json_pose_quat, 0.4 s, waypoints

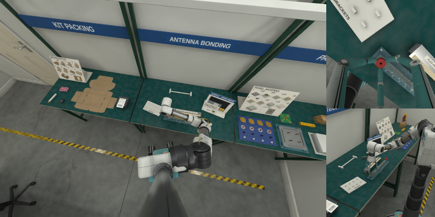R 446 -110 63, -1 0 -100, -13 -99 0, 27, tips 0 -19 198, 17 10 199, -17 10 199. Base. Camera 38 -17 1158, 41 -6 -91, -16 -99 0
{"arm": {"position": [0.446, -0.110, 0.063], "rotation": [0.001, 0.998, -0.068, -0.003], "gripper": 0.027, "thumb": [0.000, -0.019, 0.198], "index": [0.017, 0.010, 0.199], "middle": [-0.017, 0.010, 0.199]}, "base": [0.000, 0.000, 0.000]}

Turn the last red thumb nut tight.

{"arm": {"position": [0.446, -0.109, 0.063], "rotation": [0.000, 1.000, 0.029, -0.003], "gripper": 0.031, "thumb": [0.000, -0.022, 0.199], "index": [0.020, 0.012, 0.199], "middle": [-0.020, 0.010, 0.199]}}
